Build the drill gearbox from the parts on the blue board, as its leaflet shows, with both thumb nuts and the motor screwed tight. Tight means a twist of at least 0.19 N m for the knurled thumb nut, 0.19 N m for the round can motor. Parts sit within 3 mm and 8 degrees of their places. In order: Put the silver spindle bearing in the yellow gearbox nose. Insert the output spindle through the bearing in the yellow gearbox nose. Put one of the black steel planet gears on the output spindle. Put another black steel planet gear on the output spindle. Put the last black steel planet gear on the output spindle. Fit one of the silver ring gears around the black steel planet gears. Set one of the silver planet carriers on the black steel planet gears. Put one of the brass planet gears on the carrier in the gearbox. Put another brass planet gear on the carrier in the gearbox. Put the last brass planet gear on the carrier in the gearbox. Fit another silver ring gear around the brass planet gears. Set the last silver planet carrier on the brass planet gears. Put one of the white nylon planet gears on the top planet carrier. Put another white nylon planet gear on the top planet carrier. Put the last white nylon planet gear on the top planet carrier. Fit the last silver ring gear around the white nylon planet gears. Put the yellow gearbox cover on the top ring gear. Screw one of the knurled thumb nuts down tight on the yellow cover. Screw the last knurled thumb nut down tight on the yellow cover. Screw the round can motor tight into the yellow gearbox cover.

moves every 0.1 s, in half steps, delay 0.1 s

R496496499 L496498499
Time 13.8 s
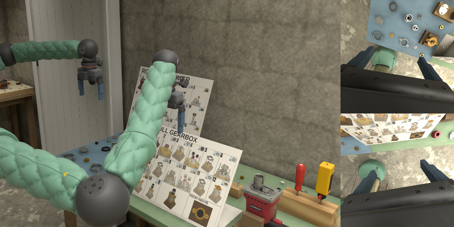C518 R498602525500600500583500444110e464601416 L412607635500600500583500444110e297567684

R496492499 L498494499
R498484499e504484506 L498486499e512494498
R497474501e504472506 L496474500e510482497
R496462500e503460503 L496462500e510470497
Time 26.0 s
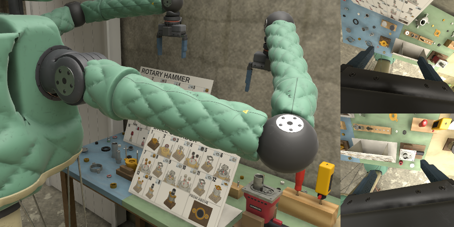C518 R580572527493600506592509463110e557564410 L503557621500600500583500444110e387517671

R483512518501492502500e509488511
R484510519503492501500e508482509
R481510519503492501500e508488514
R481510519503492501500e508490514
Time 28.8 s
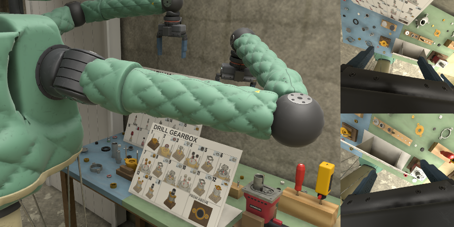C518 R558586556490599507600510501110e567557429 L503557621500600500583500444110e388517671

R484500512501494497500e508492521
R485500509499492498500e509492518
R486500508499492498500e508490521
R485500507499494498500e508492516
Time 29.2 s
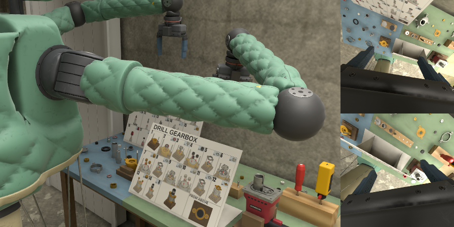C518 R555587558491599506600508505110e568555431 L503557621500600500583500444110e388517671

R485500507499496498500e508488516
R485500507499494498500e508492516
R488498507501494497500e507492515
R490498506501496497500e507488515
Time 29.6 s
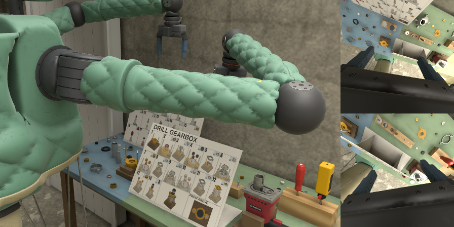C518 R553588560492600505599507510110e569552433 L503557621500600500583500444110e388517671

R489500504499496498500e507490515
R490498503499494498500e508490516
R490500503499494498500e507490515
R489498502498496497500e504488514 Le514506496
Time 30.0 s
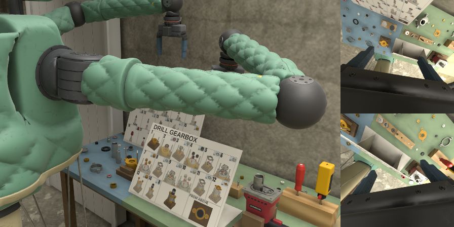C518 R551588561493600504599506513110e570549434 L503557621500600500583500444110e388517671

R489500502e504488514
R491498501499496498500e503486512
R493498500499496498500e503488510
R493498500501496497500e503490512
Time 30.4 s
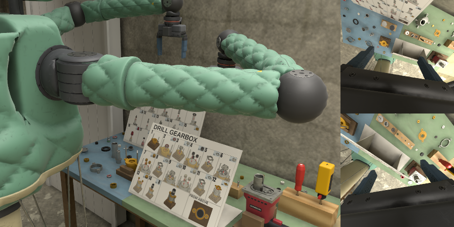C518 R550589561495600503599505516110e570546435 L503557621500600500583500444110e388517671

R493498500499496498500e503490510
R493498500e503486510
R495498499499498498500e503488512
R495498499498498497500e504490514
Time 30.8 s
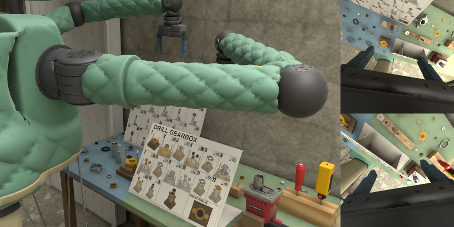C518 R549589561496600502598504518110e570543436 L503557621500600500583500444110e388517671

R495498499e503488510
R495498499499498498500e503488512
Re502488508
R495498499499498498500
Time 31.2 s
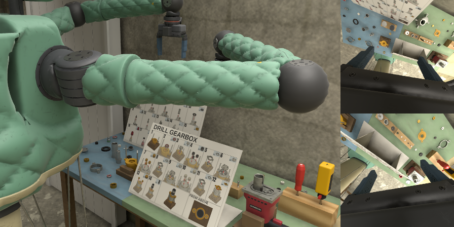C518 R549590561497600501598502519110e570541436 L503557621500600500583500444110e388517671

R495496499501498497500
R496498498499498498500e503492505
R496498498499498498500e502488508
R496496498e502488508
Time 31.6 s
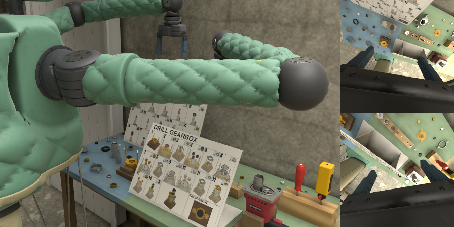C518 R548590561498600501598501521110e570539436 L503557621500600500583500444110e388517671

Re502492508
R496496498499498498500
R496498498
hold
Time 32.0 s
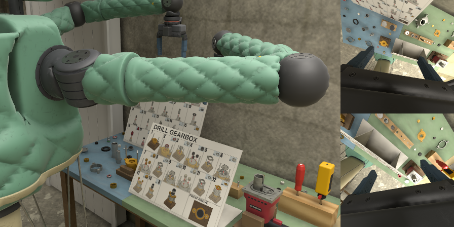C518 R548590561499600500598501522110e570537436 L503557621500600500583500444110e388517671

R496498498e502492511
Re502490511
hold
hold
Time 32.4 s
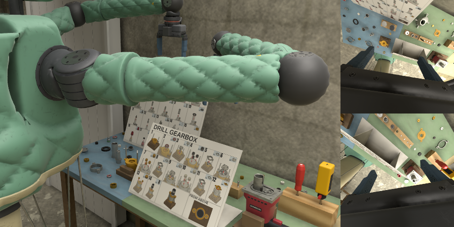C518 R548590560500600500597500522110e570536436 L503557621500600500583500444110e388517671

R496496498
hold
R497496499499498498500
hold
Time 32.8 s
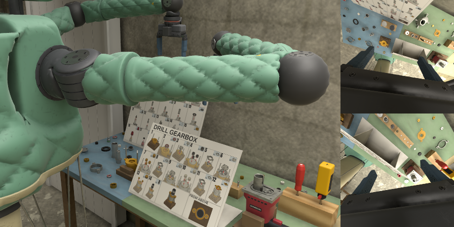C518 R548590560500600500597500522110e570536435 L503557621500600500583500444110e388517671

R497496499500500500500
hold
hold
hold
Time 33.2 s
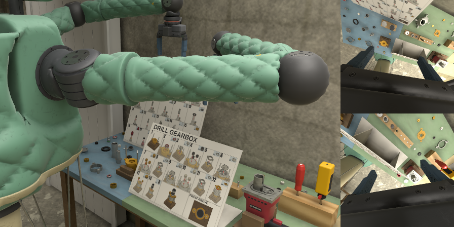C518 R548590560500600500597500523110e570536436 L503557621500600500583500444110e388517671

hold
R496496500
R493494500
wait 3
R476508522500500500460 L469498514
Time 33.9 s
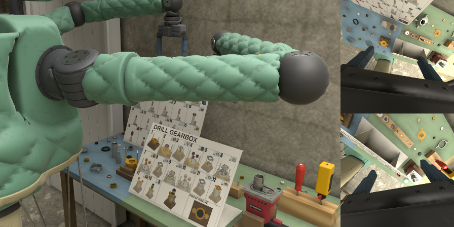C518 R548590560500600500597500523110e570536436 L503557621500600500583500444110e388517671

R456520547502502499460e518476569 L441502531
R437528570499504498460 L417504548
R429532580499504498460 L404506553
R428536583500504500472 L400504555
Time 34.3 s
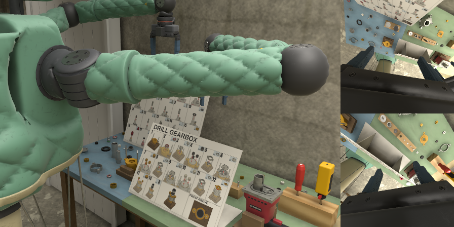C518 R541594568500600500598500521070e573532447 L494558626500600500583500444110e377518675

R429538580e515488622 L403504551500502500500e407518521
R431538579503504501500e511488627 L403504549e404516516
R431536579502504499500e505492628 L403504549e403518514
R429536580500504500500e500498633 L403504552
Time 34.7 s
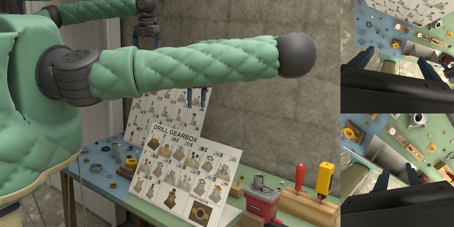C518 R527602586500600500598500519042e576529471 L474559638501600500582500443110e355521680

R427536581500504500500e494504634 L401504553
R428536583e490510630 L399506554
R427536584503504501500e482512630 L399506554
R428536583503504501500e477516628 L401504553
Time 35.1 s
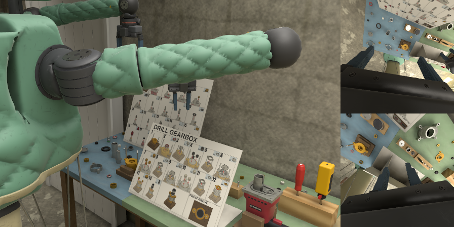C518 R512610603501600499599500516042e575528497 L454561649500600500582500443110e333525681

R429536580500504500500e471514627 L403502551500502500500
R429538580500504500500e468522625 L403504552
R428538583e460522624 L402506554
R430536582503504501500 L404504553
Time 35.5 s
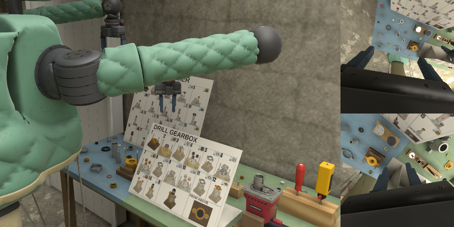C518 R498619620501600499599500513042e569530522 L434563660501600500582499442110e310529678

R432536581503504501500 L404506550
R432536578502504499500 L406506549
R431536579500504500500e444532608 L404504550501500502500e419518467
R432536578501504502500e440530602 L406504549
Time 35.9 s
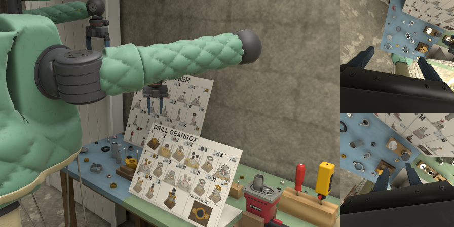C518 R483627638501600500599499511042e560536544 L413564672501600500582499442110e289534672

R434536580503504501500e434536600 L406502549
R434536580502504499500e433538594 L406504549
R432538581502504499500e427542593 L404504550500502500500
R432538581503504501500 L404504550
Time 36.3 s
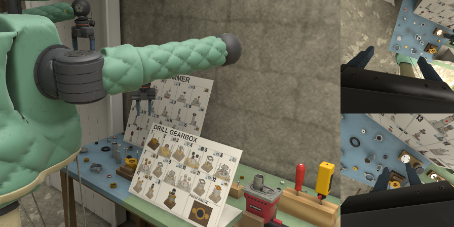C518 R469635655500600499600500508042e548541563 L394566683500600500581500442110e272537663

R434536580503504501500 L409506547
R432538581500504500500e414546582 L426514540
R433536580500504500500e407544582 L448520526
R434536580503504501500e405544576 L474516511501500502500
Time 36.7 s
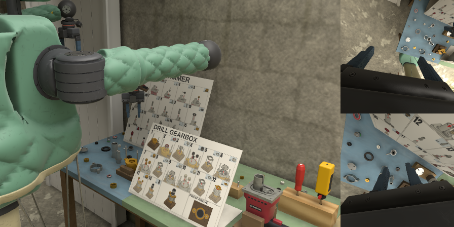C518 R455643672500600499600500505042e533549580 L375568694501600499581499441110e258541654

R434536580503504501500e401548571
R434538577502504499500e398552564 L502496496
R436542576502504499500e389556564
R438552572e389562555
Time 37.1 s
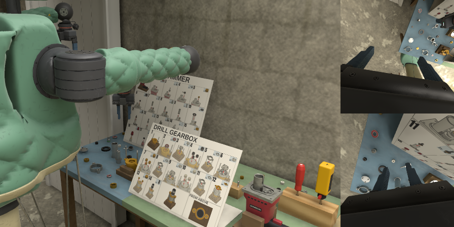C518 R440652689500600499600500502042e514556593 L372571696500600500581500441110e256541652

R442560570503504501500e384568551
R451574558
R461586547502504499500
R477584528502504499500
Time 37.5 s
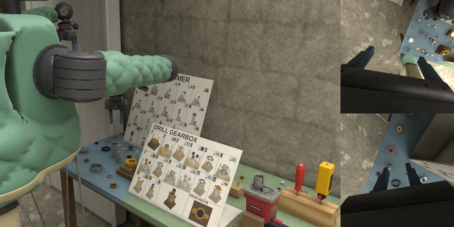C518 R428665704500600499600500499042e494568603 L371571696500600500581500441110e256541652

R489570513e434560507
R501540502
R501510497
hold
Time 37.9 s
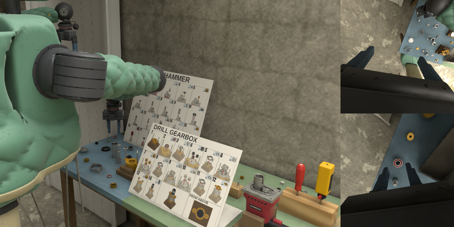C518 R424680708500600499600500497042e483578605 L372571696500600500581500441110e256541652

hold
hold
hold
R503498498 L502496496
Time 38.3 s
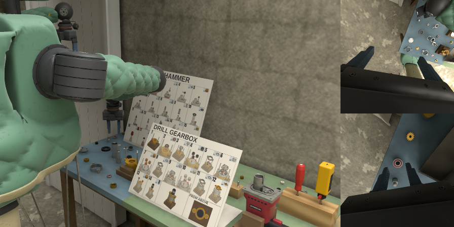C518 R424680708500600500600500497042e483578605 L371571695500600500581500441110e256541652

R507498496 L503494493
hold
L501494495
hold
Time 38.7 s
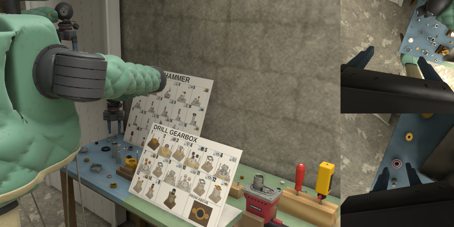C518 R425680708500600500600500497042e484578605 L372570695500600500581500441110e256541652

hold
R500512500
R498526501501502502500
R497528499
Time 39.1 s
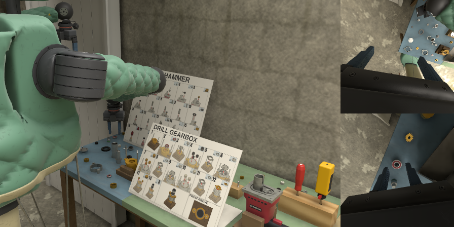C518 R425682709500600500600500497042e483579605 L372570695500600500581500441110e256541652

R499520498
R501508497502500499500
hold
hold
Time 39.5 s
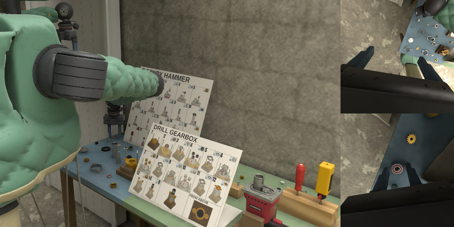C518 R425686709500600500600500497042e481583604 L372570695500600500581500441110e256541652

hold
R501498497500500500460
R501498497500500500460
R501496497500500500463
hold
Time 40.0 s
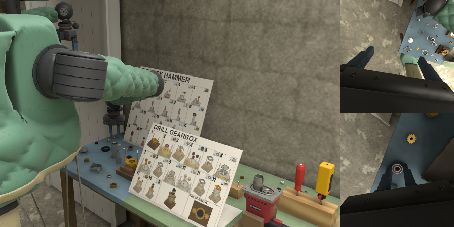C518 R425686709500600500600500497027e481583604 L372570695500600500581500441110e256541652

R500492496
R500470496
R503444493e496476509
R510416485e521454504
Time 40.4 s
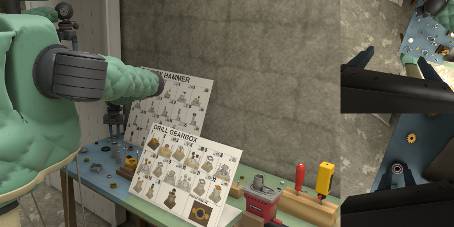C518 R425685708500600500600500497027e482582604 L372570695500600500581500441110e256541652

R516402472e540448497
R524398455e557446489
R531408439e564448482
R537420426
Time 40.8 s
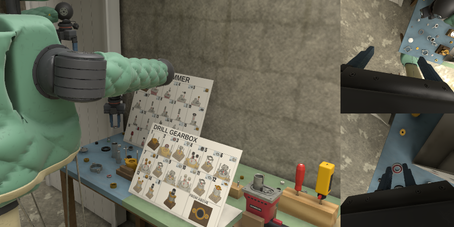C518 R428667704500600501600500497027e494568603 L372570695500600500581500441110e256541652

R540434415
R539446409
R537454403e570468461
R538462396e569468456 Le509500507
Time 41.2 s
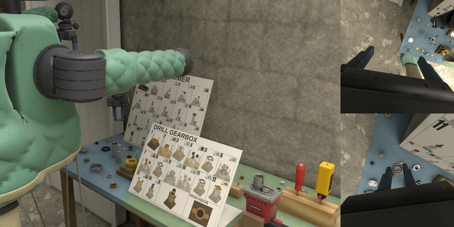C518 R435653688500600501600500497027e513557594 L372570695500600500581500441110e256541652

R534470393e565476454
R528476392e561482454
R525484390 Le509500507
R523486391
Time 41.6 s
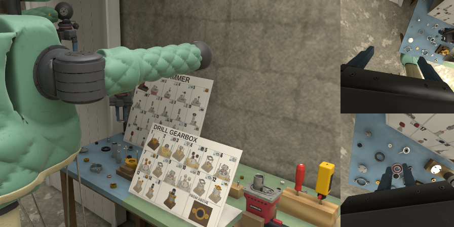C518 R442647666500600501600500497027e529549583 L372570695500600500581500441110e256542652

R519488388
R517496385
R515492389
R517494389
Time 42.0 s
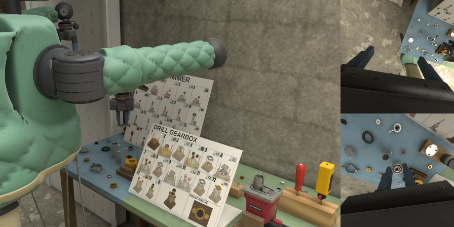C518 R446645644500600501600500497027e541545571 L372570695500600500581500441110e256541652

R521492387e544494448
R526490389e543490444 Le509502507
R533490392e545488438
R542510403 Le510514508
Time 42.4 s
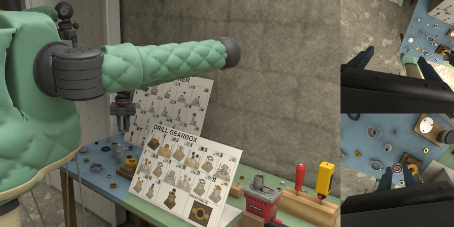C518 R451643621500600501600500497027e551543559 L372570695500600500581500441110e256539652

R548526417
R538568442
R524586469e505554490 Le510502508
R512588488e493554509
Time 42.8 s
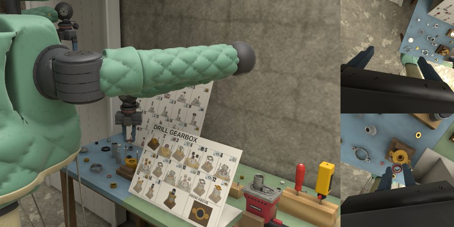C518 R459650605500600500600500497027e560547546 L372570695500600500581500441110e256541652

R504570495e491544512
R501538497e493528509
Re496512505
R500498496
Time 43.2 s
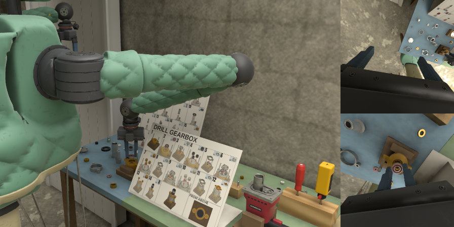C518 R460665604500600500600500497027e559555547 L372571695500600500581500441110e256542652

R500498496
hold
hold
hold
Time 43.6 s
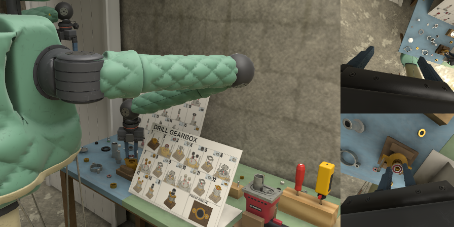C518 R460665603500600500600500497027e559556547 L372570695500600500581500441110e256542652

R499498498
hold
hold
hold
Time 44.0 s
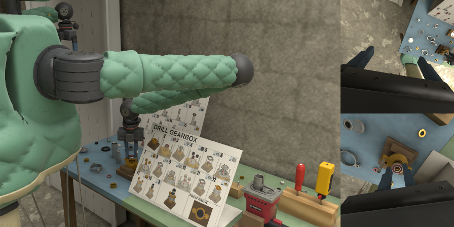C518 R460665604500600500600500497027e559556547 L372570695500600500581500441110e256542652

R501510497
R502520499
R501520497
R502512499
R501508497
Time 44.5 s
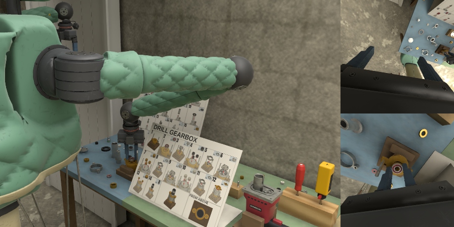C518 R460669604500600500600500497027e559558547 L372570695500600500581500441110e256542652

R499506498
hold
hold
hold
